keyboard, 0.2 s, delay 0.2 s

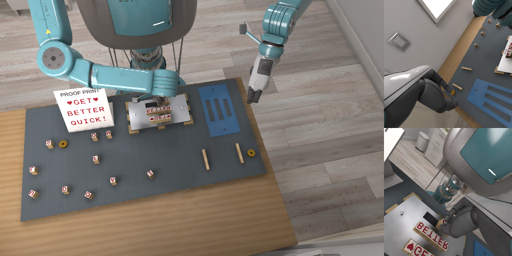R -72 816 499, 1 99 -11, -18 11 98, 2, tips 15 35 124, 16 60 125, 7 45 63. L 209 691 442, 0 100 0, 22 0 98, 11, tips 15 -28 125, 15 -65 126, 6 -43 74. Base. Camera 876, 4 90 43, 100 -5 0

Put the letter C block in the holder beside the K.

R> d1 f3 s1 i3 x2 thumb 1 0 0
